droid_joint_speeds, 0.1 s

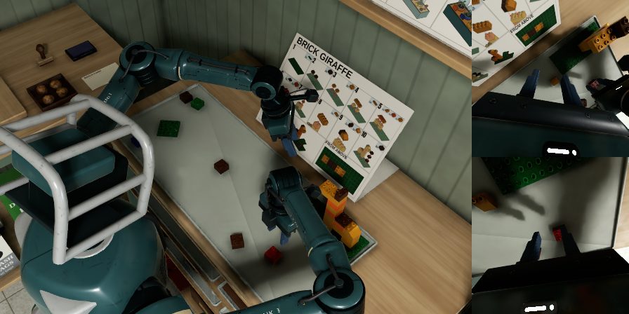R joints 97 21 -101 97 -84 81 -107, 441 -44 70, -1 0 -100, 3 -100 0, 39. L joints 111 28 -103 81 105 -70 9, 572 84 202, 26 -23 -94, -68 -74 0, 43. Torso joints 337. Base. Camera -1 -532 1140, 35 54 -77, 83 -55 -1

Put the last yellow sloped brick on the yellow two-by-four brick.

[-0.06, -0.38, 0.03, -0.47, 0.03, 0.02, -0.09, 0.64, 0.16, 0.44, -0.31, 0.42, -0.35, 0.00, 1.19, 0.61, -0.004, 0.000, 0.000, 0.00]
